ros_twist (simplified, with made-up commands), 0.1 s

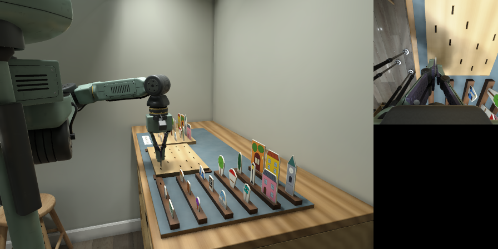R 564 -80 78, 0 0 -100, 71 -71 0, 2. Base. Camera -54 -545 369, 84 49 -23, 50 -87 -1

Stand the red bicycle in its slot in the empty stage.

twist: {linear: {x: 0.000, y: 0.002, z: -0.008}, angular: {x: 0.00, y: 0.00, z: 0.00}}
gripper: {position: 0.000}
cmd_vel: {linear: {x: 0.000, y: 0.000}, angular: {z: 0.00}}
